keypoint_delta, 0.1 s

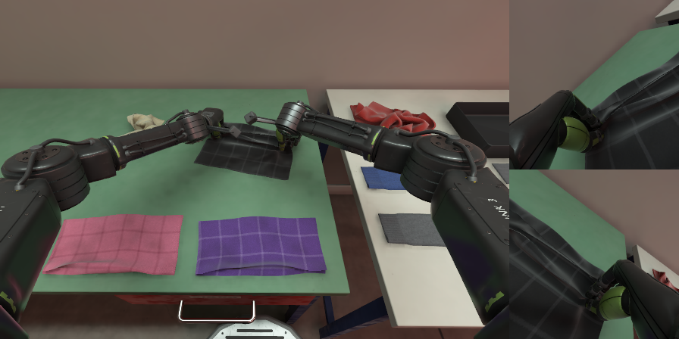R 87 566 546, -1 100 1, 17 0 99, 0, tips 14 38 125, 21 51 126, 4 51 125, -13 47 122, -27 49 109. L -116 564 599, 3 96 28, -14 28 -95, 0, tips 16 -36 125, 22 -48 125, 4 -48 125, -13 -47 122, -28 -49 109. Base. Head 0 52. Camera 1403, 0 79 62, 100 0 0

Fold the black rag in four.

R500503500501499499501499499t503520492i499488495m500495497r500500500l500501500 L500502500500501500500501500t501480493i498510496m500505497r500499500l500500500 E500500
